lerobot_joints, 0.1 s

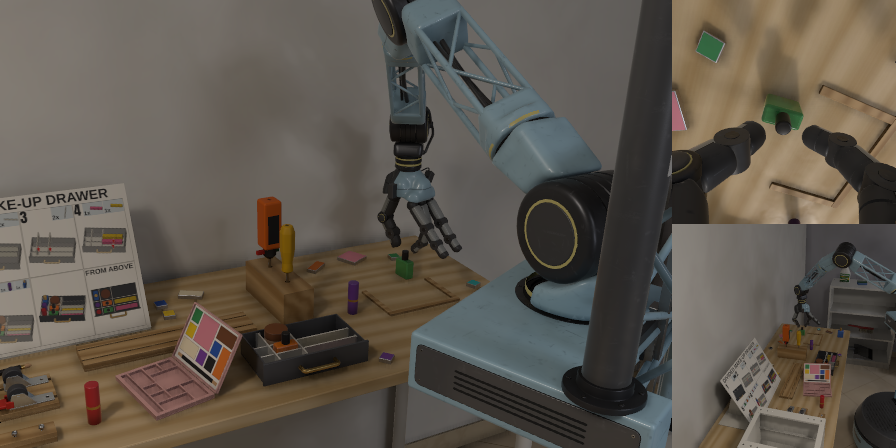R joints 19 56 -29 87 32 47 122, 643 -468 90, -4 0 -100, -100 4 4, 31, tips 0 -28 176, 30 119 162, 0 26 178, -30 123 158. Torso joints 536. Base. Camera -289 972 782, 58 -73 -36, -78 -63 3
{"j1.pos": 19.4, "j2.pos": 56.5, "j3.pos": -29.2, "j4.pos": 86.5, "j5.pos": 31.6, "j6.pos": 47.4, "j7.pos": 122.2, "grip.pos": 21, "thumb_x.pos": 0.0, "thumb_y.pos": -28.4, "thumb_z.pos": 175.6, "index_x.pos": 30.3, "index_y.pos": 118.8, "index_z.pos": 162.1, "middle_x.pos": 0.0, "middle_y.pos": 26.3, "middle_z.pos": 178.1, "ring_x.pos": -30.3, "ring_y.pos": 123.4, "ring_z.pos": 158.2, "t1.pos": 536.1, "forward.pos": 0.0, "left.pos": 0.0, "turn_left.pos": 0.0}

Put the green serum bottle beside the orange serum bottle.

{"j1.pos": 19.7, "j2.pos": 57.6, "j3.pos": -28.7, "j4.pos": 86.4, "j5.pos": 32.2, "j6.pos": 46.2, "j7.pos": 121.9, "grip.pos": 14, "thumb_x.pos": 0.0, "thumb_y.pos": -23.5, "thumb_z.pos": 175.7, "index_x.pos": 30.3, "index_y.pos": 124.4, "index_z.pos": 156.5, "middle_x.pos": 0.0, "middle_y.pos": 21.5, "middle_z.pos": 178.1, "ring_x.pos": -30.3, "ring_y.pos": 125.3, "ring_z.pos": 156.9, "t1.pos": 536.2, "forward.pos": -0.2, "left.pos": 0.0, "turn_left.pos": 0.0}
